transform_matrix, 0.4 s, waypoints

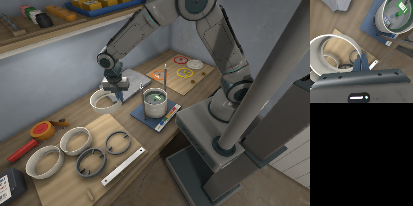R 341 439 236, -1 0 -100, -51 -86 1, 2. Base. Camera -195 511 736, 62 -30 -73, -47 -88 -3
matrix: 0.863 -0.505 -0.009 0.341 -0.505 -0.863 -0.002 0.439 -0.007 0.006 -1.000 0.236; gripper: 0.002
base: 0.000 0.000 0.000

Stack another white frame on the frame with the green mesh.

matrix: 0.863 -0.506 -0.009 0.386 -0.506 -0.863 -0.005 0.298 -0.005 0.009 -1.000 0.257; gripper: 0.000
